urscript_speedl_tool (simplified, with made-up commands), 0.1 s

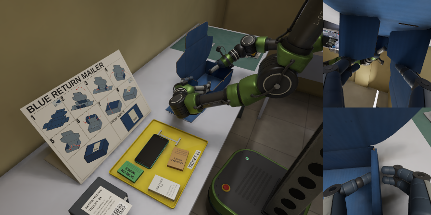R 273 638 1035, -54 75 39, 60 1 80, 14, tips 0 -15 127, 12 17 130, -12 17 130. L 182 579 838, 69 11 71, -72 9 69, 81, tips 0 51 145, 12 -48 147, -12 -47 147. Base. Camera 667, 1 66 75, 100 -1 0

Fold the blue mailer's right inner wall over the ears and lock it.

right: speedl(in_tool([0.013, -0.008, -0.013, 0.00, 0.00, 0.00]), a=5)
right: rq_move(229)
right: set_thumb([0.000, 0.027, -0.021])
right: set_index([0.000, -0.010, -0.010])
right: set_middle([0.000, -0.010, -0.010])
left: speedl(in_tool([0.000, 0.000, 0.000, 0.00, 0.00, 0.00]), a=5)
left: rq_move(70)
left: set_thumb([0.000, 0.000, 0.000])
left: set_index([0.000, 0.000, 0.000])
left: set_middle([0.000, 0.000, 0.000])
set_base([0.000, 0.000, 0.00])
